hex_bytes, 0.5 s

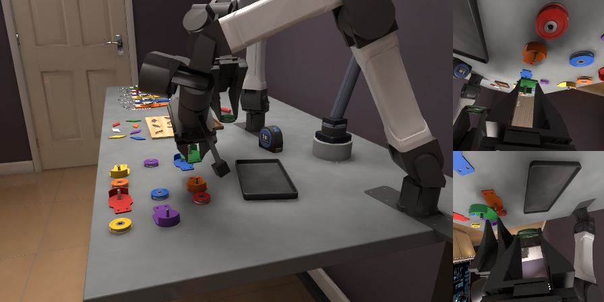R 2 187 762, 26 70 -67, 94 -3 34, 35. L -67 254 679, -16 73 67, -95 7 -31, 29. Camera 323, 0 34 94, 100 0 0

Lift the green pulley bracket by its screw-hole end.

7088EF8E17687C873AAB19BA3D05D175A7CD768BF3
